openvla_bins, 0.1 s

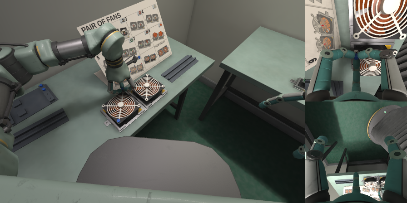R 377 61 382, 0 57 82, -99 13 -9, 142, tips 0 -82 147, 71 41 147, -71 41 147. L -132 -50 628, 0 58 82, 97 19 -14, 9, tips 0 13 131, 11 -5 132, -11 -5 131. Base. Camera 543, 0 -58 -82

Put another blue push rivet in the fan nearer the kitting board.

128 128 128 128 128 128 255 128 128 128 128 128 128 128 128 128 128 129 129 128 128 128 0 128 128 128 128 128 128 128 128 128 128 128 128
